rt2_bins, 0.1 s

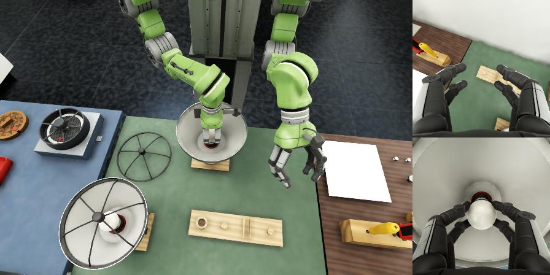R 301 -1 207, -1 0 -100, 99 14 -1, 35, tips 19 -24 147, 18 26 146, -18 26 147, -18 -24 146. L 485 238 344, 62 23 -74, 35 -94 0, 54, tips 18 35 146, 18 -35 147, -18 -35 146, -18 35 147. Base. Camera 697 40 890, -48 -7 -88, -12 99 -2

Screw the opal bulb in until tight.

0 128 128 128 128 128 129 214 128 126 129 128 131 129 128 131 129 128 125 128 128 128 128 128 128 128 146 128 128 128 128 128 128 128 128 128 128 128 128 128 128 128
